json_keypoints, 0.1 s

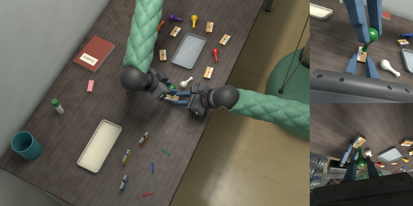R 643 -606 868, -45 39 -81, -64 -77 -1, 27. L 642 -580 799, 0 -84 -55, -100 0 0, 24. Camera 1245 -333 2022, -40 -23 -88, -37 93 -8
{"right": {"points": [696.5, -652.3, 964.3, 657.9, -587.9, 867.8, 627.6, -624.0, 867.3]}, "left": {"points": [642.8, -479.3, 864.8, 620.3, -579.8, 799.3, 664.3, -579.9, 799.2]}}

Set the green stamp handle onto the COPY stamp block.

{"right": {"points": [696.1, -652.2, 959.3, 657.0, -588.4, 862.7, 627.5, -623.6, 862.3]}, "left": {"points": [642.5, -480.2, 864.9, 631.5, -580.6, 799.3, 652.5, -580.7, 799.2]}}
